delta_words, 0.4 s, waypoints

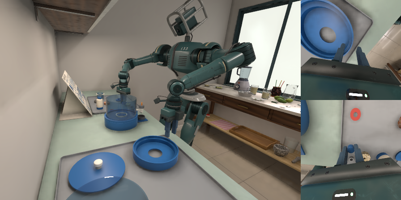R -189 348 1070, 0 100 0, -75 0 66, 21. L 110 322 589, 0 100 0, 74 0 67, 36. Base. Camera 407, 2 28 96, 100 -6 0

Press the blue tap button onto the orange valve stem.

R right 67 up 61 near 78 ccw 27 close 21 L right 0
